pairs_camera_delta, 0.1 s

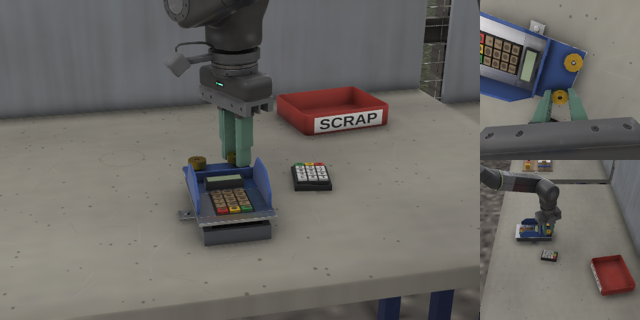R -5 -9 905, 2 92 38, -59 -30 75, 25. Base. Camera 390, -1 -93 -38

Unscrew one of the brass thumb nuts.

position x=+1 y=+0 z=-1 rotation rx=-1.0 ry=-25.4 rz=-10.5 grip=-25 | base forward=+0 left=+0 turn_left=+0.0
